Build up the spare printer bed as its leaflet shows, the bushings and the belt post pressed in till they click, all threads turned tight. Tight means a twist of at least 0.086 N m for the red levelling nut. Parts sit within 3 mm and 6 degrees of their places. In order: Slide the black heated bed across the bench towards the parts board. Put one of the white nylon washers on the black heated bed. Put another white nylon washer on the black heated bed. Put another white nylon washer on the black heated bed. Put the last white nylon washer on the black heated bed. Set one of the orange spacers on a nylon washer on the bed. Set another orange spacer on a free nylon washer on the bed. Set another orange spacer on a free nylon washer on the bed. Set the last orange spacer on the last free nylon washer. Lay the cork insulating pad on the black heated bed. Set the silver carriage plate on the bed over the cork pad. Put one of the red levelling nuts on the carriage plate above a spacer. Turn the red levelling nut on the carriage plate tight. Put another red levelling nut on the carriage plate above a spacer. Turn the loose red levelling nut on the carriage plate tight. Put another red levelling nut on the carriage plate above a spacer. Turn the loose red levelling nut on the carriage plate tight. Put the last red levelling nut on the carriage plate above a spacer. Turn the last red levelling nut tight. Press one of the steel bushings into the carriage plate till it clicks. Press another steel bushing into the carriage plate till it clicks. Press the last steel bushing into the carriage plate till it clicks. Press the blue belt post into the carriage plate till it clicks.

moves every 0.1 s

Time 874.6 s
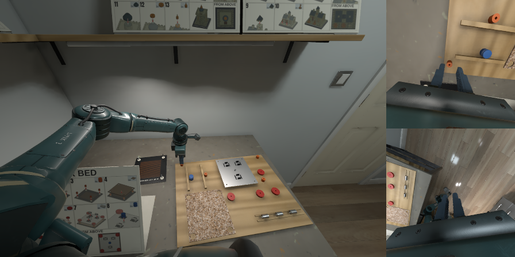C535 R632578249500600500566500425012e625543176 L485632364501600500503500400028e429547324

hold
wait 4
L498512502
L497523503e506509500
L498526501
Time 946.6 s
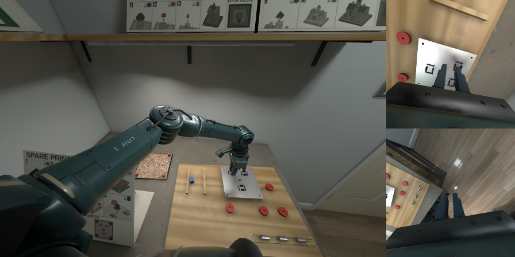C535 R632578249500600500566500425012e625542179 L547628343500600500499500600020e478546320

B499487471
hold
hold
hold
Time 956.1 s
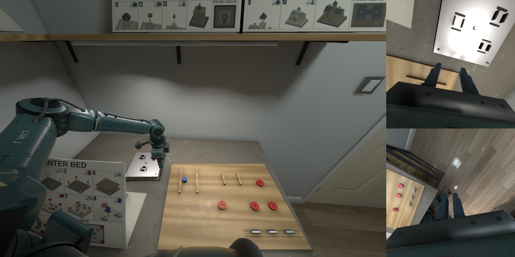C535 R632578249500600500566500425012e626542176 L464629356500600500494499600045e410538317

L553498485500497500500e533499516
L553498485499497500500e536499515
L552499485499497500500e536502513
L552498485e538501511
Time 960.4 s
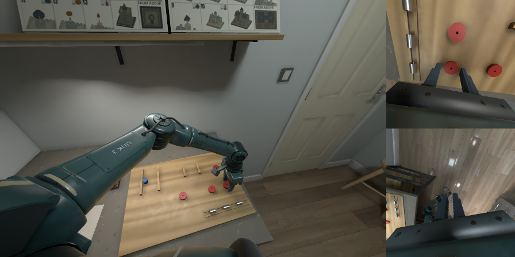C535 R632578249500600500566500425012e625542176 L541641334499600500481500598045e475553321

hold
L500500500
hold
L500500500500500500479
hold
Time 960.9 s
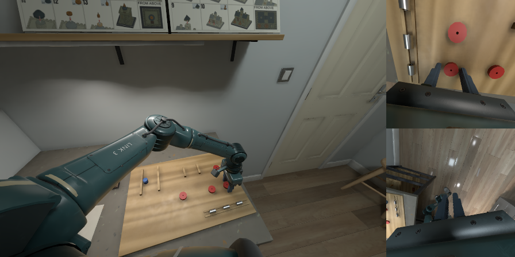C535 R632578249500600500566500425012e625542176 L541642334500600500481500598042e475554321

L500500500
hold
hold
hold
L500486500
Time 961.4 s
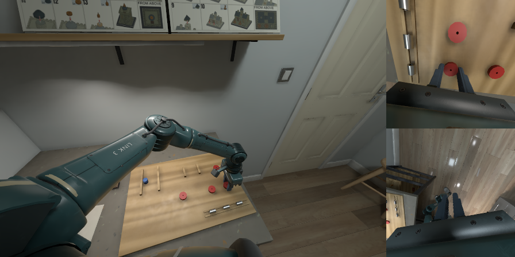C535 R632578249500600500566500425012e625542176 L541642334500600500481500598032e475554321

L497473501500499500490e492481506
L483470505500495500500e480476510
L467478509500490500500e466477511
Re500498499 L455487512500486500500
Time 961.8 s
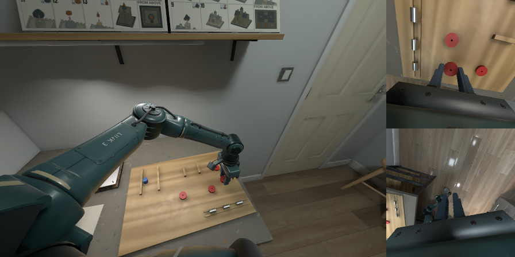C535 R632579249500600500566500425012e625542176 L534631336500600500474500597031e466545325

L449494513500484500500
L448499511499483500500e454490506
L448496513500483500500
L447498513500484501500
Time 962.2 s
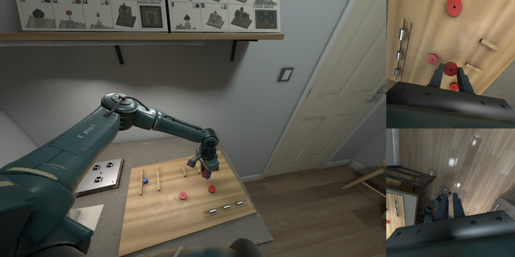C535 R632578249500600500566500425012e625542176 L512629341501600500451500587031e446540327

L448498513500484501500
L448499513500484500500
L448498513500484500500e459494491
L447499513499484501500e459494488
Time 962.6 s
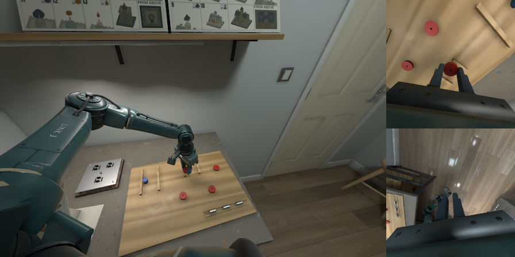C535 R632578249500600500566500425012e625542176 L490628347500600500432500574031e427538324

L448499513499484501500e463496487
L448500512500484500500
L448499513500483500500
L447500513500483500500
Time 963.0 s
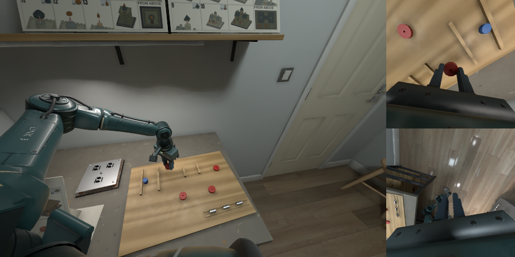C535 R632578249500600500566500425012e625542176 L468628352500600500417500555031e411537318

L449500513500484501500
L449501513500484501500
L448501513500484500500
L448501512500484500500
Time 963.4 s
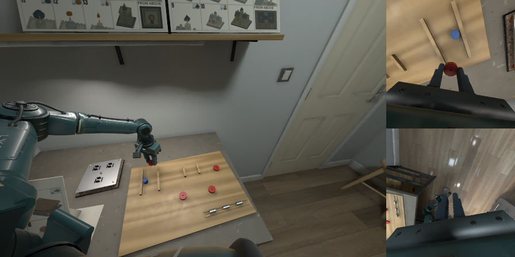C535 R632578249500600500566500425012e625542176 L445628358500600500406501533031e399539309

L448501512500484501500
L448502513500484501500
L448503514501484500500
L449504513501484500500
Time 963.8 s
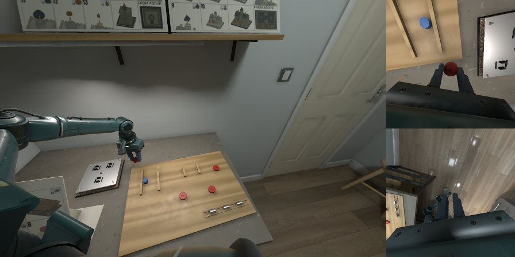C535 R632578249500600500566500425012e625542176 L423629363500600500401500510031e392541303

L448505513500484501500
L451505512500485501500
L457505511500487500500
L467504508500490500500e502502502
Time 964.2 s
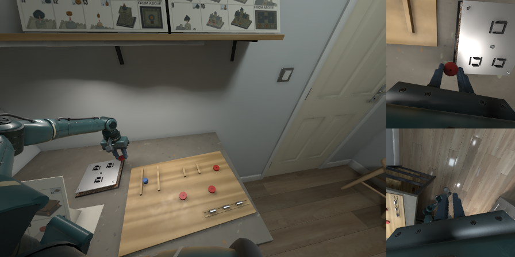C535 R632578249500600500566500425012e625542176 L402631368500600499401500488031e391543301

L479503506501493501500e503500504
L490501503501496501500
hold
hold
